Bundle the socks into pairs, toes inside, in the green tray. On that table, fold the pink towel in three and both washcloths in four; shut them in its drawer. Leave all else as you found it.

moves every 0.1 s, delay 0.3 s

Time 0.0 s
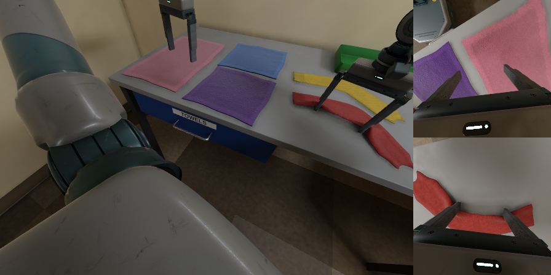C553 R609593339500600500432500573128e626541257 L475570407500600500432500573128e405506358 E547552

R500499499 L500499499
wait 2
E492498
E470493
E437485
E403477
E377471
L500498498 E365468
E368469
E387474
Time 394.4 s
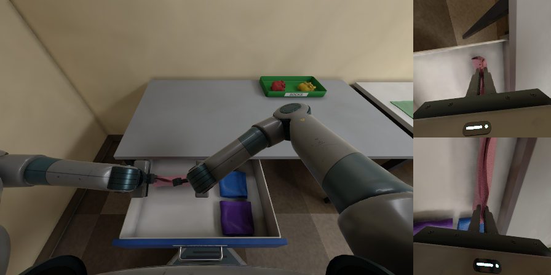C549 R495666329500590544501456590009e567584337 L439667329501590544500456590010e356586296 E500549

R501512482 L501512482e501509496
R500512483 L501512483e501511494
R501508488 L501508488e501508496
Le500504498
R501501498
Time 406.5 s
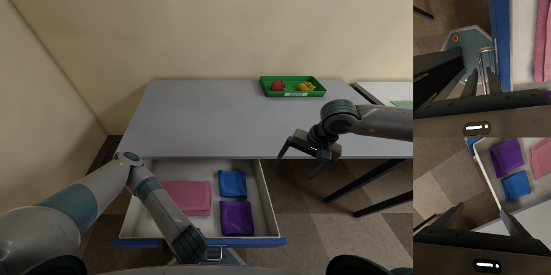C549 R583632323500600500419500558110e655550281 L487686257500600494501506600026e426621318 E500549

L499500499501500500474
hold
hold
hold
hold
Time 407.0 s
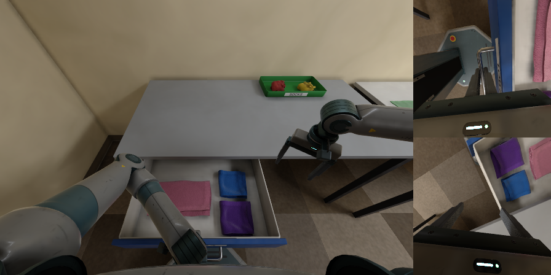C549 R583632323500600500419500558110e655550281 L487687257499600497500503600012e427622317 E500549

hold
L499500502
L499500506
L499500511501501500500
L499500518502501500500
L499500526504501500500
L499500531505501500500
L499500535506501500500e494481514
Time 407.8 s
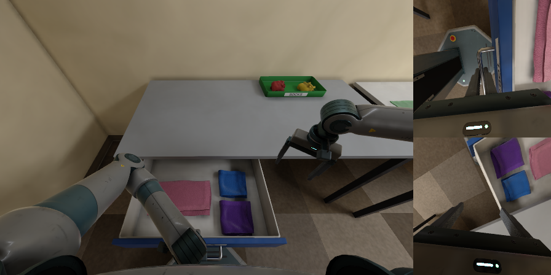C549 R583632323500600500419500558110e655550282 L487687259500600496500504600012e425621319 E500549

L499500538507501500500e493479514
L499500540507501500500e492478514
L499500542507501500500e490478513
L499500544507501499500e490478512
L499500545507501499500
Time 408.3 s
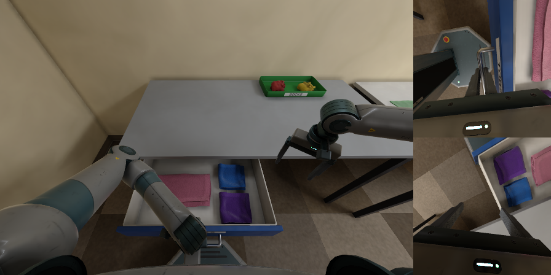C549 R583632323500600500419500558110e655550282 L487687270499600500500500600012e422614323 E500549

L499500545508501499500
L499500545508501500500
L499500544508501500500
L499500544507501500500
L499500545507501500500
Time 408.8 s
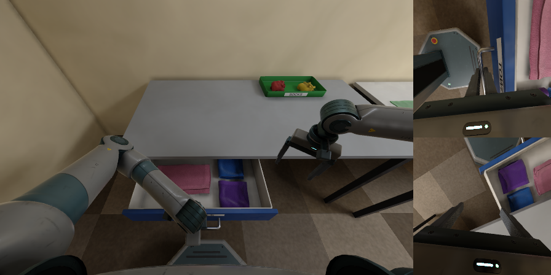C549 R583632323500600500419500558110e655550281 L487687286500600507500493600012e418606328 E500549

L499500545507501500500
L499500545508501500500e494482508
L500500545508501499500e495483507
L500500544508501499500e495483507
L500500545507501500500
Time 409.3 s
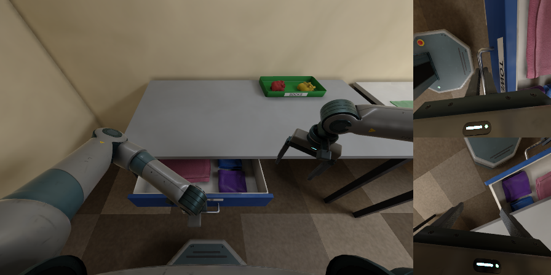C549 R583632323500600500419500558110e655550281 L488687302499599513500487599012e415600330 E500549

L500500544507501500500
L500500545507501500500
L500500544507501499500
L500500544507501499500
L500500543507501499500
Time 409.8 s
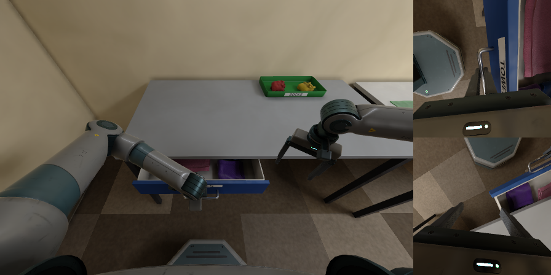C549 R583632323500600500419500558110e655550281 L488687318499598520500480598012e413593333 E500549

L500500541507501500500
L500499538507501500500
L500499535506501500500e500492503
L500499532506501499500e500492503
L500499530
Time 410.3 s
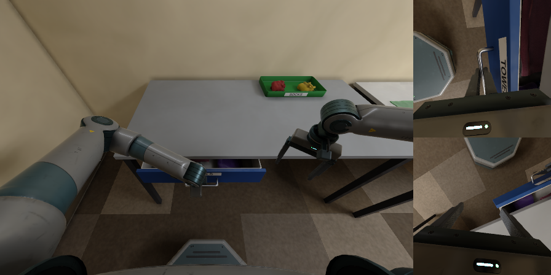C549 R583632323500600500419500558110e655550281 L488687333499596526500474596012e412590334 E500549

L500499526505501499500
L500499523505501500500
L500499520
L500499518504501500500
L500499517
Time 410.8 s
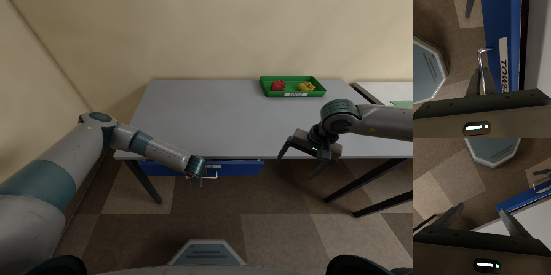C549 R583632323500600500419500558110e655550281 L488687342500595530500470595012e412587334 E500549

L500499515
L500499513
L500499512503501499500
hold
hold
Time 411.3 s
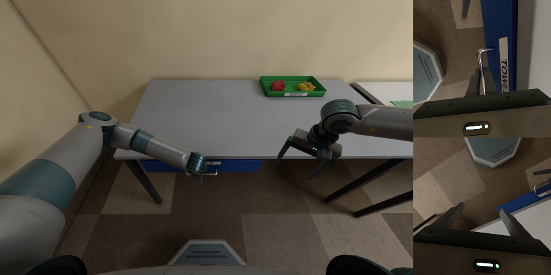C549 R583632323500600500419500558110e655550281 L488687347499595531500469595012e412587335 E500549

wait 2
L500499508
L500499509
L500499510
L500499510
hold
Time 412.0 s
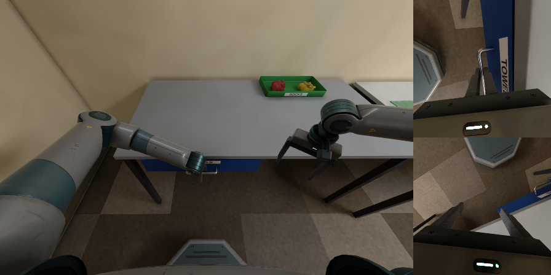C549 R583632323500600500419500558110e655550281 L488687348500595532500468595012e412587335 E500549

hold
L500499507503501500510
L500499505503501500518
L500500498
L500498492
L499490489
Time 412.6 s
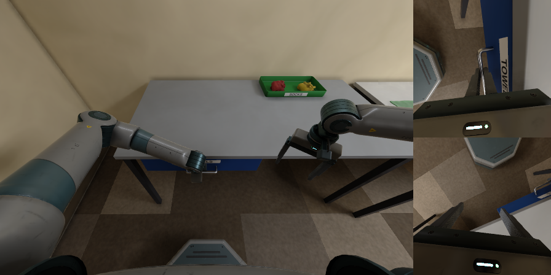C549 R583632323500600500419500558110e655550281 L488686350500594533500467594030e412586335 E500549

L499481489
L500470488e497482505
L499463487499500500507e497477506
L497460484497500500500e494473506
L492461482495500500511
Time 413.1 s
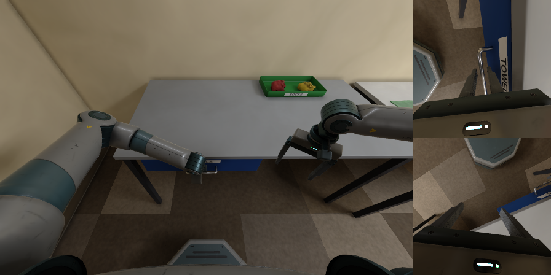C549 R583632323500600500419500558110e655550281 L488683347500594534501466594030e411585335 E500549

L486462480493500500500
L481463479492500500507
L477464480492500500500
L474467480491500500511
L472469482492497500500
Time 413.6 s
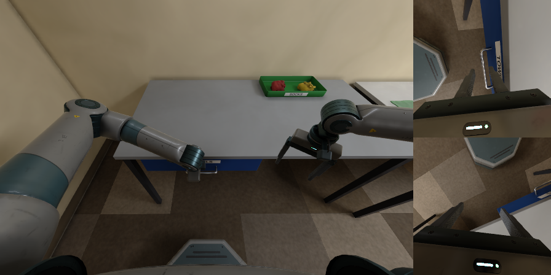C549 R583632323500600500419500558110e655550281 L485667340500596529501471596050e405573336 E500549

L471471484493495500509
L469472485494493500500
L466473486494493499510e464476484
L462475487494493499500
L459475487494493499510
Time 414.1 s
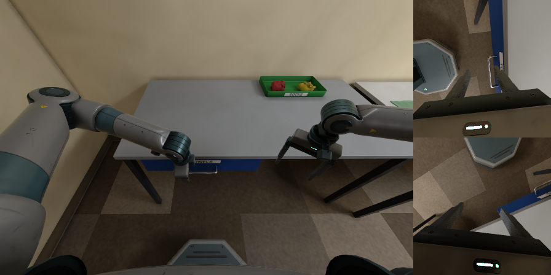C549 R583632323500600500419500558110e655550280 L474654332500598518498482598070e393563332 E500549

L456476488494492500500
L454477488494492500510
L451479490494492500500
L448480490493493499510
L445482492494493499500
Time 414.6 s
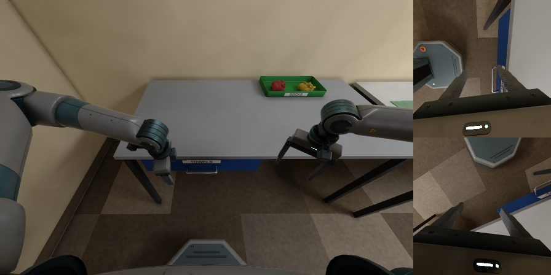C549 R583632323500600500419500558110e655550280 L458643328499599510487490599100e374554322 E500549

L446484492494493499500
L461489495496495500500e471490466
L479494497e488494484
hold
hold
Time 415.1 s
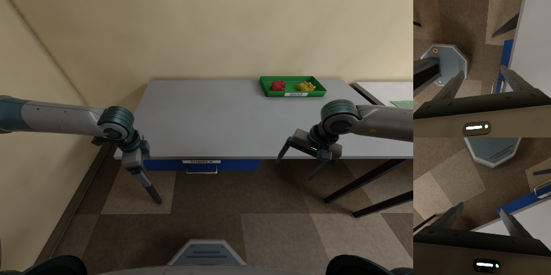C549 R583632323500600500419500558110e655550281 L436635324500600501476499597110e354550302 E500549

hold
hold
hold
hold
L500499499
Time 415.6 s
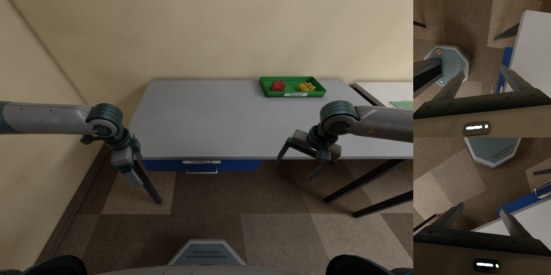C549 R583633323500600500419500558110e655550281 L433635324500600500475500597110e353550301 E500549

hold
hold
hold
hold
R500499499
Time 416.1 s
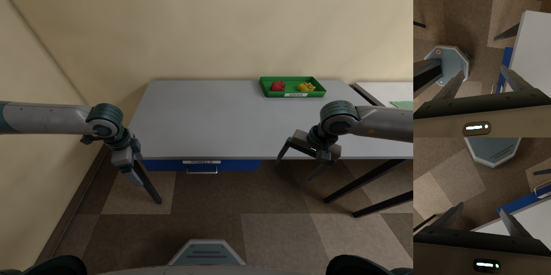C549 R583633323500600500419500558110e655550281 L433635324500600500475500597110e354549302 E500549

hold
hold
hold
hold
hold
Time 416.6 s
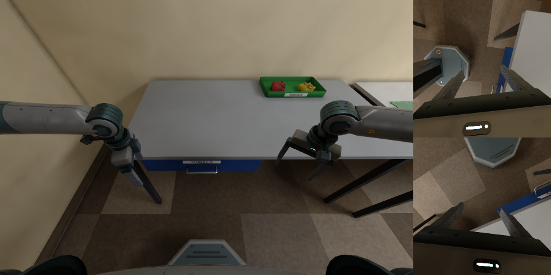C549 R583633323500600500419500558110e655550281 L433635324500600500475500597110e354549302 E500549

done
